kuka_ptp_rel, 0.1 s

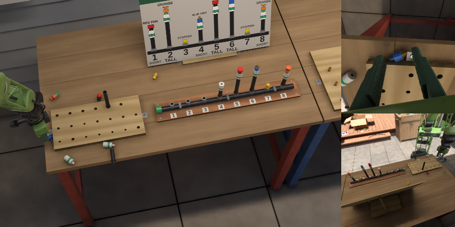R joints -13 41 116 0 23 54, 752 164 38, 0 0 -100, 66 75 0, 43. Torso joints 641. Base. Camera 92 -615 1736, 47 18 -87, 33 -94 -1

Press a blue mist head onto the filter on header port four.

PTP_REL {A1 -0.09, A2 0.70, A3 0.11, A4 -0.02, A5 -0.80, A6 0.10}
GRIP(36.7)
